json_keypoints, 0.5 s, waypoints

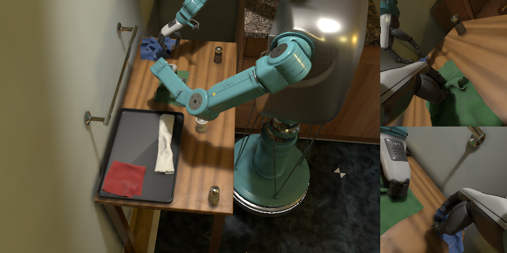R 578 -110 93, 0 0 -100, 89 45 0, 32, tips 15 24 124, 21 70 125, 4 70 125. L 515 34 14, 0 -3 -100, -21 98 -3, 0, tips 16 -41 122, 21 -56 124, 5 -56 124. Base. Camera 83 983 1107, 20 -56 -81, -94 -34 0
{"right": {"points": [578.5, -110.5, 212.6, 555.4, -122.0, 92.6, 601.4, -98.8, 92.6], "thumb": [15.4, 23.6, 124.4], "index": [21.2, 70.0, 125.3], "middle": [4.2, 70.2, 125.2]}, "left": {"points": [515.0, 36.8, 133.9, 513.1, 43.6, 13.7, 517.3, 24.0, 14.2], "thumb": [15.9, -41.0, 122.4], "index": [20.9, -55.8, 124.3], "middle": [4.8, -56.0, 123.6]}, "base": [0.0, 0.0, 0.000]}

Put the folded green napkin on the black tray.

{"right": {"points": [579.0, -110.4, 212.2, 555.8, -122.0, 92.3, 601.9, -98.8, 92.2], "thumb": [15.5, 23.4, 124.3], "index": [21.1, 69.7, 125.3], "middle": [4.2, 70.3, 125.1]}, "left": {"points": [513.6, 36.9, 149.9, 512.1, 45.4, 29.8, 516.2, 25.9, 30.0], "thumb": [17.8, -60.5, 113.8], "index": [20.1, -42.1, 118.9], "middle": [4.9, -50.9, 121.3]}, "base": [-0.1, 0.0, 0.000]}
